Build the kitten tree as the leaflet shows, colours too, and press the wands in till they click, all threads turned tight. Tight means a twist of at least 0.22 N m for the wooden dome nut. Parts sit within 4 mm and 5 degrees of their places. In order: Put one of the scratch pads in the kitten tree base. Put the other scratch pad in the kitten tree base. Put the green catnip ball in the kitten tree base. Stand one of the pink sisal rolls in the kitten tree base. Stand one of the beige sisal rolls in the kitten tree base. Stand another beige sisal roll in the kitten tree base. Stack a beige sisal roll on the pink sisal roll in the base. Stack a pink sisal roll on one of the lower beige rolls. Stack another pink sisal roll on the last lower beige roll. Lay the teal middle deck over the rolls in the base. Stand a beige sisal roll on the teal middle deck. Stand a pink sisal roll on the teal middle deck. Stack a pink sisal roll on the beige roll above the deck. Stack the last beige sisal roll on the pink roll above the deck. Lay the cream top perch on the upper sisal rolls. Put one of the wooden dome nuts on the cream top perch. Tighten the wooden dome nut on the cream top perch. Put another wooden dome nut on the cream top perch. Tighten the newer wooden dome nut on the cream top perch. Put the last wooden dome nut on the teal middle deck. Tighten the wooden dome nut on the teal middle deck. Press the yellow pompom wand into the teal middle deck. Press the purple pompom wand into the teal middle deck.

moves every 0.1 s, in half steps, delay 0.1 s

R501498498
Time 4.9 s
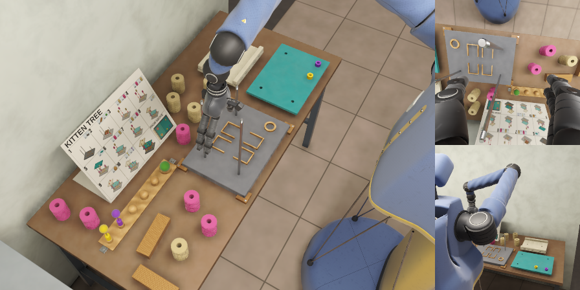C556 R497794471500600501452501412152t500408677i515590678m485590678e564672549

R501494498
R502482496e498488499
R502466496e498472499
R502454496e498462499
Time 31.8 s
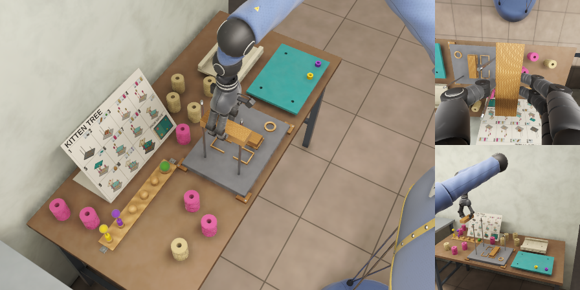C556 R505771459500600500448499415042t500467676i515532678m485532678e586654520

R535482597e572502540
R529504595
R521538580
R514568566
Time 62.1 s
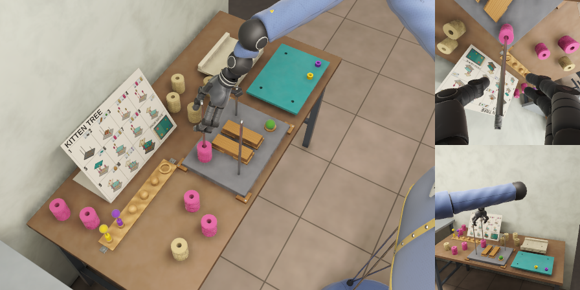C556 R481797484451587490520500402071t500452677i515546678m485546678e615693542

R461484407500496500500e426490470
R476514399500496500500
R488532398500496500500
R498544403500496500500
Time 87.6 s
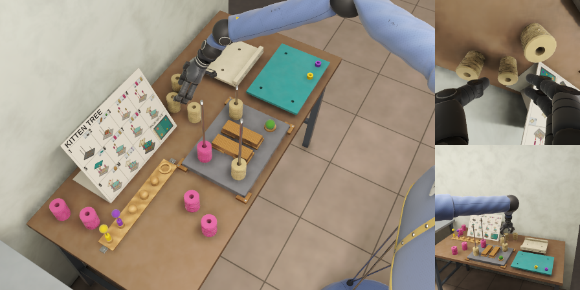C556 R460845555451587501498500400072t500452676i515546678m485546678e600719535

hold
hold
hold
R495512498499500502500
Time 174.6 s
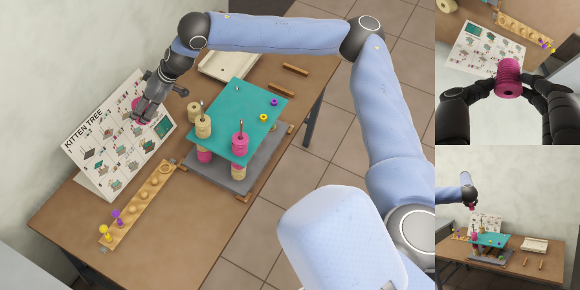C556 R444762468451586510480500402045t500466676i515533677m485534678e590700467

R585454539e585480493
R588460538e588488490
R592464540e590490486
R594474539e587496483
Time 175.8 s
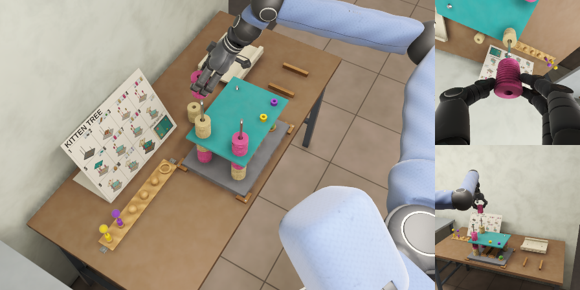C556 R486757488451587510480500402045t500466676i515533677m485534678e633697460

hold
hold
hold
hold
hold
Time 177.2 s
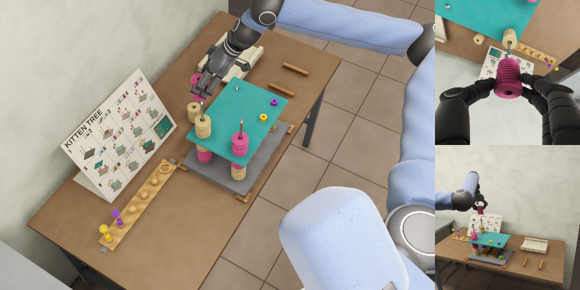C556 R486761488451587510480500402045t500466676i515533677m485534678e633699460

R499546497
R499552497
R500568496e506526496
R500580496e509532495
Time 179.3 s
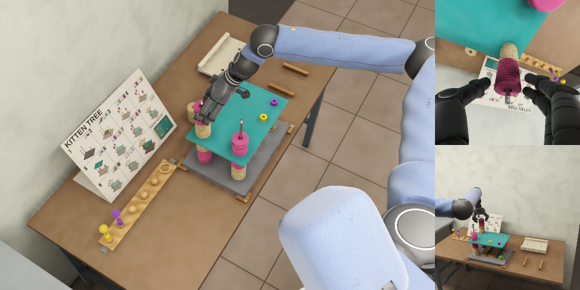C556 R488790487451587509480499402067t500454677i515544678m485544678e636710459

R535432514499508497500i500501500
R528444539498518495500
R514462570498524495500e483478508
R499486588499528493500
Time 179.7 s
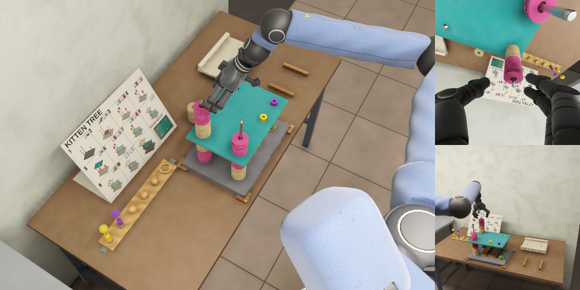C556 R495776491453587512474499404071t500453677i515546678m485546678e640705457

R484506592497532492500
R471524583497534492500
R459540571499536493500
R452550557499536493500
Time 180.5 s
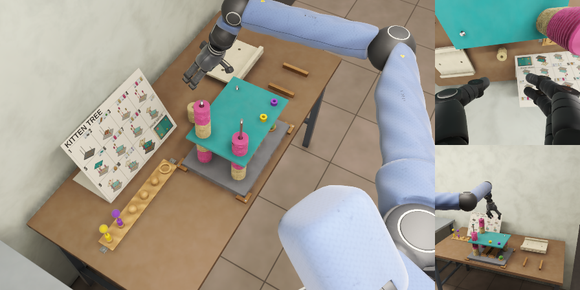C556 R482790523472593525431499428071t500452677i515546678m485546678e608707466

R460576521496534494500
R467584520496534494500
R476590518495536496500
R486596516495536496500
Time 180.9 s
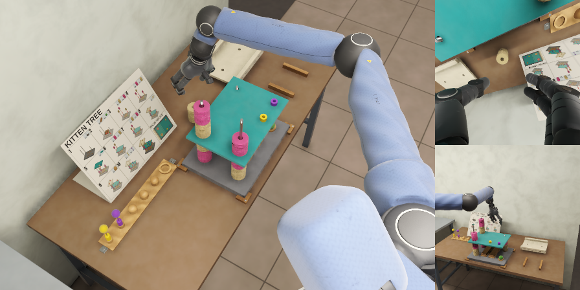C556 R474808529483595527415500448071t500452677i515546678m485546678e589714467

R495598515495534496500e432548489
R504598515495532498500e440548488
R507590514496528498500e449548486
R508580510498522499500
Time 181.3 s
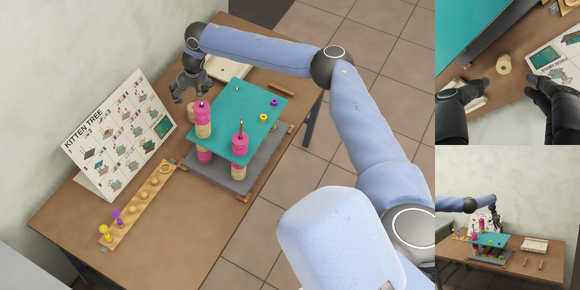C556 R473829534492596525404500471071t500452677i515546678m485546678e575724465

R504552506498514499500
R504528502500508500500
R498512499502504501500
R500506500500502500500
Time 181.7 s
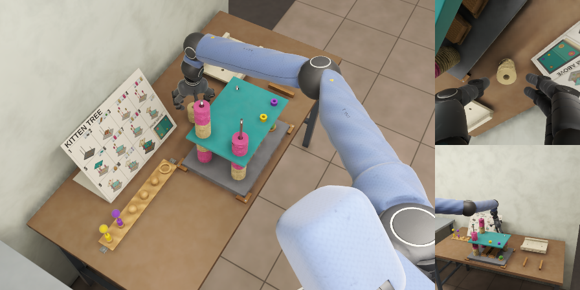C556 R474842536496597524401500483071t500452677i515546678m485546678e569731462

R501502498
hold
R499498497
hold
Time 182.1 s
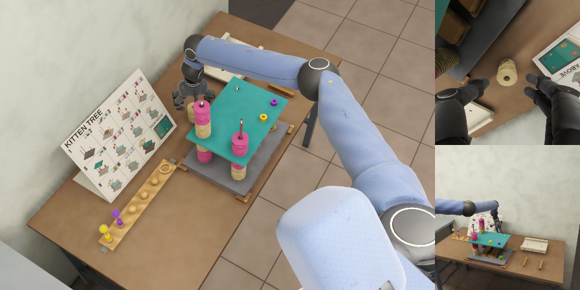C556 R474843536496597524401500484071t500452677i515546678m485546678e568731462

hold
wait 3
R503496497
hold
hold
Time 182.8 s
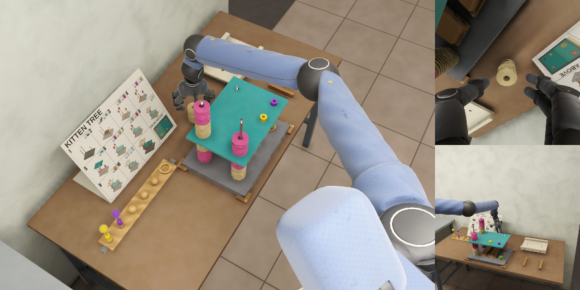C556 R474844536496597524401500484071t500452677i515546678m485546678e568731462

R499496497
hold
R499498497
R502512501501502498500
R503528503501504498500
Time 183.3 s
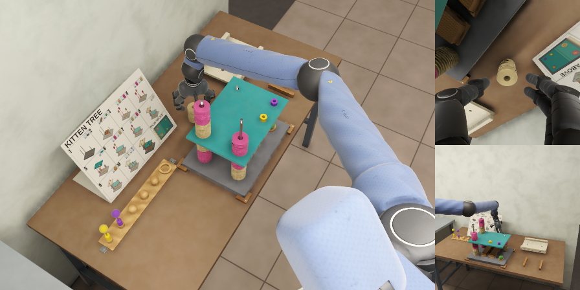C556 R474844537496597524401500484071t500452677i515546678m485546678e568732462

R499544506
R498550510t500504500i500496500m500496500
R498542510t500512500i500488500m500488500
R500530504t500512500i500488500m500488500
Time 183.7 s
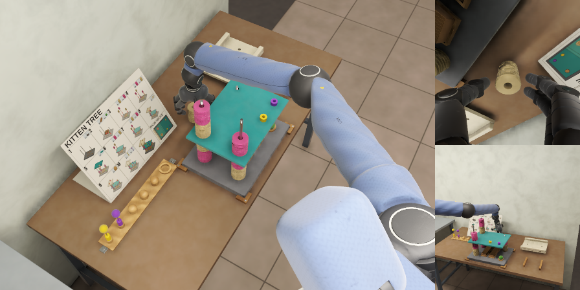C556 R474854539498597523401501486068t500454677i515545678m485545678e563736460

R500514500t500512500i500488500m500488500
Rt500504499i500496499m500497499
Rt500512497i500491498m500491498
Rt500523492i500484495m500483495
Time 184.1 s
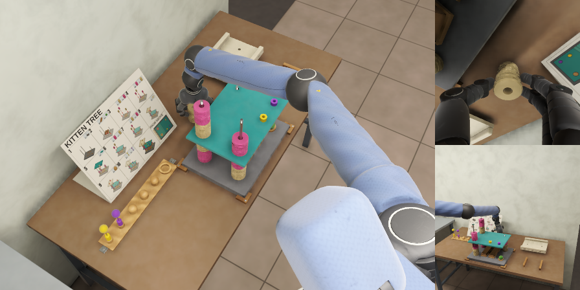C556 R474858540497597524401501486048t500464677i515534678m485535678e561739459

Rt500528490i500479494m500478494
hold
Rt500528491i500478494m500476494
Rm500477494
Rt500527491
hold
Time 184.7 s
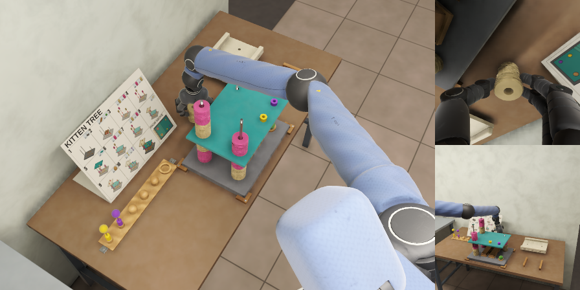C556 R474858540497597524401501486044t500467676i515533678m485534678e561739459

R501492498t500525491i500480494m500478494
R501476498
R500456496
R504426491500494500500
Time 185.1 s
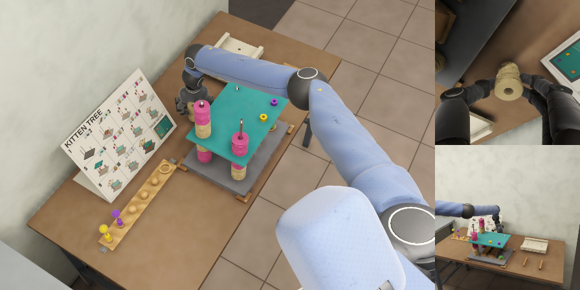C556 R474855540497597524401501486045t500467676i515533678m485534678e562738459

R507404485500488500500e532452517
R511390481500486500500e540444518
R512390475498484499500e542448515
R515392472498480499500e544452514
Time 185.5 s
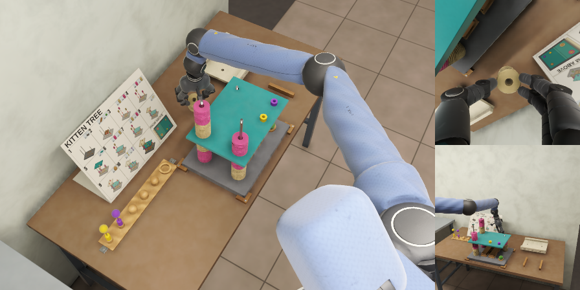C556 R476835537495597525403501477020t500480672i515523675m485523675e571728463

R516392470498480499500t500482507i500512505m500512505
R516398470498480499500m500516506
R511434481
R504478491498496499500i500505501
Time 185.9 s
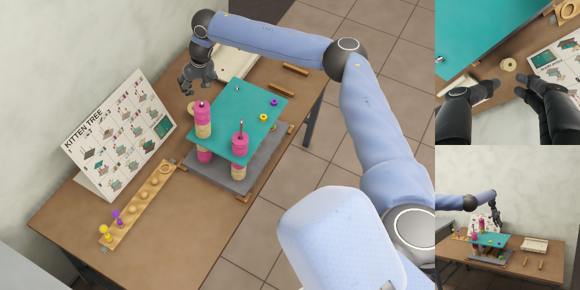C556 R479813532491597524407500463032t500472676i515527678m485527678e584717466

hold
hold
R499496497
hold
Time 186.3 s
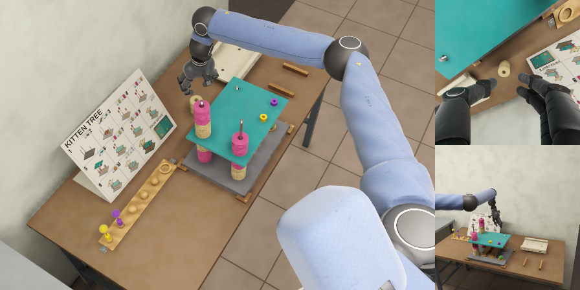C556 R479813531491597523407501463039t500468676i515530678m485530678e584716466

R501500498t500494500i500506500m500506500
R501512503t500486500i500514500m500514500
R497528512500502500500t500485500i500516500m500516500
R495550524t500489500
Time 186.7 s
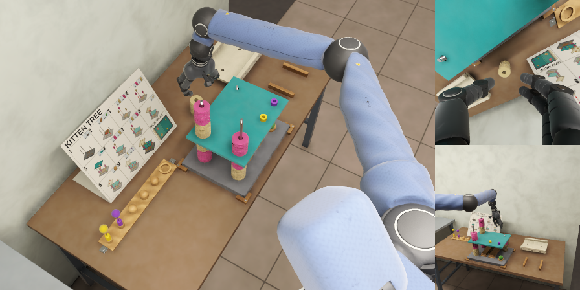C556 R479815532491597523407500463056t500460677i515538678m485538678e584717466

R496568533500504500500
R496576538502504501500
R497576536502504501500
R496568529502504501500
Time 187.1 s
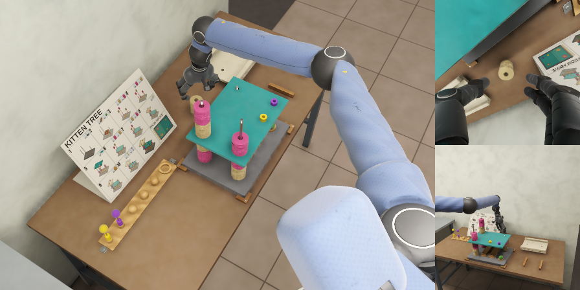C556 R478830540492597522406500466071t500452677i515546678m485546678e577723465

R496556523502504501500
R499536513
R498518504
R499506502
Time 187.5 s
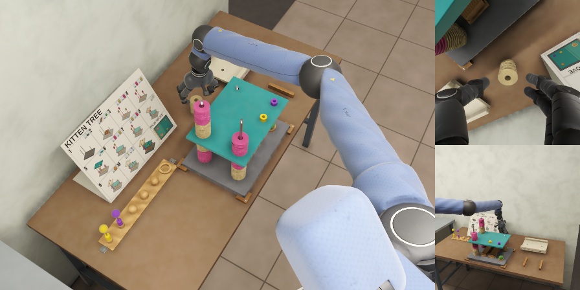C556 R478842545492597522405500468072t500452677i515546678m485546678e569730463

R501502498
R501500498
R499498497
hold
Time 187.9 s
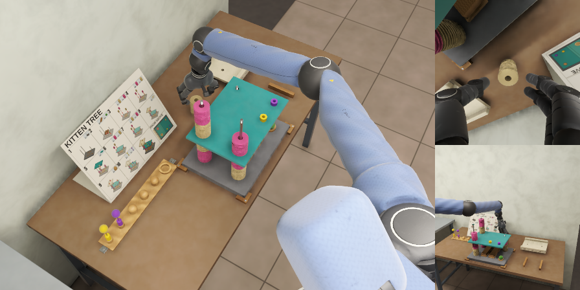C556 R477843546492597523405500468072t500452677i515546678m485546678e569731462

hold
R500512500500502500500
R498530504
R497546507
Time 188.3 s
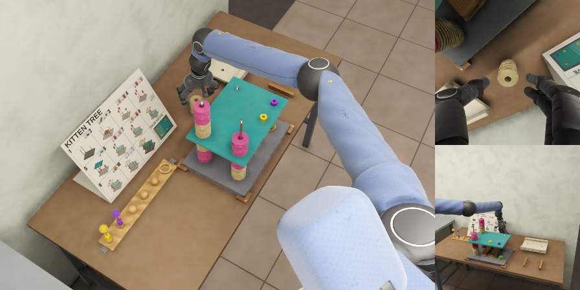C556 R477845546492597523405500468072t500452677i515546678m485546678e568731462

R496552509t500504500i500496500m500496500
R497544507t500512500i500488500m500488500
R498530505t500512500i500488500m500488500
R500514500t500512500i500488500m500488500
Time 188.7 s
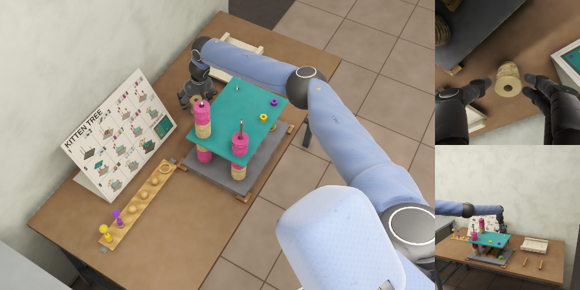C556 R476856549492597522405500468058t500459677i515540678m485540678e560737459

R501500498t500504499i500497499m500497499
Rt500511497i500492498m500491498
Rt500522492i500485495m500483495
Rt500527490i500480494m500478494
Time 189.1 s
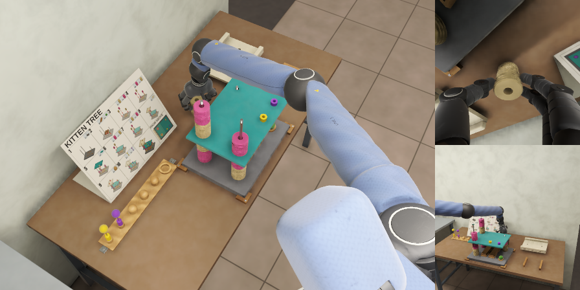C556 R477858549492597523405500468046t500465676i515533678m485535678e559738459

hold
Rt500527491i500479494m500476493
hold
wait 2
R500478496
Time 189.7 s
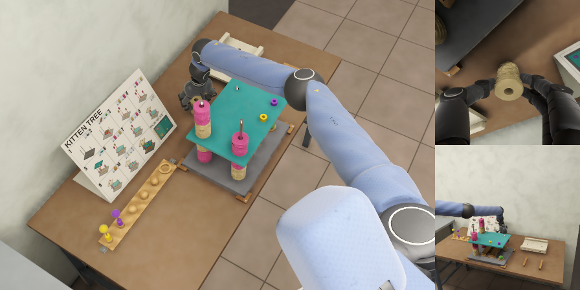C556 R476858549492597523405500468044t500467675i515533677m485535678e559738459

R500458496e500478504
R503430493502498501500
R507408485500494500500
R511398476498490499500
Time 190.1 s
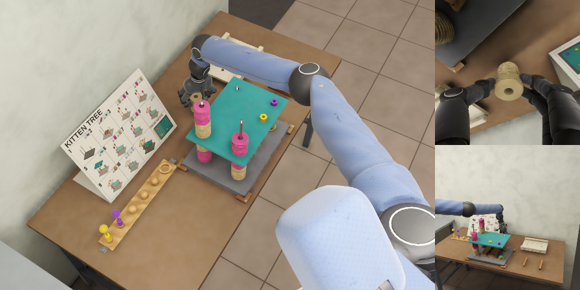C556 R477850549492597524405500468044t500467675i515533677m485535678e564733461

R513398471498488499500
R517398468500486500500
R517398464500484500500
R518402460498484499500e544454509
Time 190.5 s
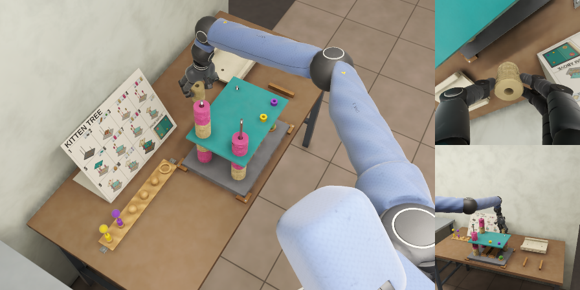C556 R479828543490597523409500460044t500467675i515533677m485535678e578723465

R518400460497484501500e542450508
R519402458497484501500e541458506
R519402458498484499500e538446504
R518402456498484499500e536430503
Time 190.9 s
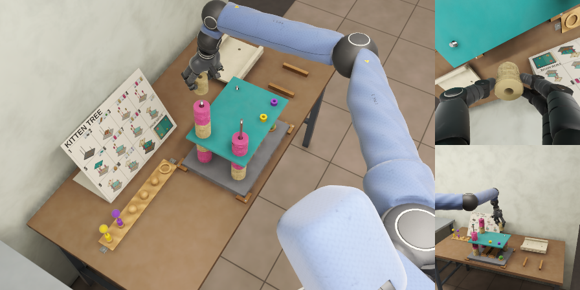C556 R483807535486597522414500449044t500467675i515533677m485535678e591712467

R519404454498482499500e537418501
R525414445496482498500e539414496
R531420437496482498500e547426493
R536432426498482499500e558440489
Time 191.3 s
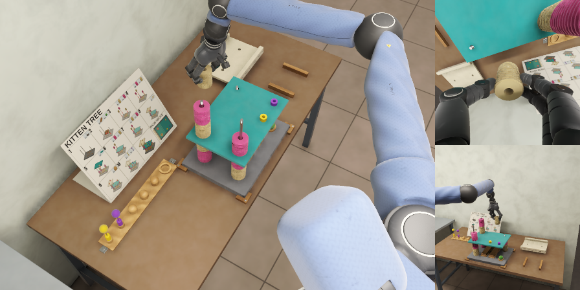C556 R488788525484597520421500438044t500467675i515533677m485535678e602694467

R538438421498484499500e559450487
R540446417498484499500e560448484
R541452415497482501500e561460482
R542452414496482500500e561476482
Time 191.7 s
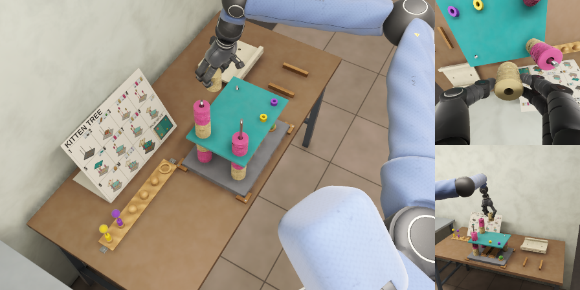C556 R497775509481596519429500429044t500467675i515533677m485535678e616681463

R542454414496484498500
R543454412498486499500
R543458412498486499500
R543460412498486499500
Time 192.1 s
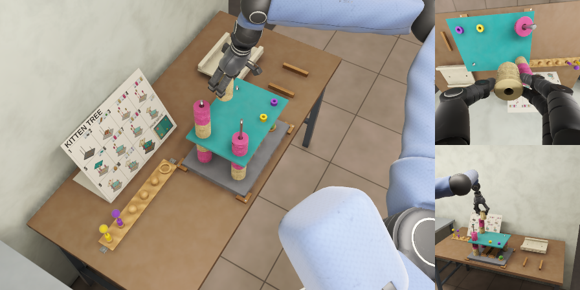C556 R506765491479596516438500421044t500467675i515533677m485535678e630677459

R540460417496486498500e549490480
R535468428496490498500e540474479
R527478442498492499500e534464478
R515490463e520472485
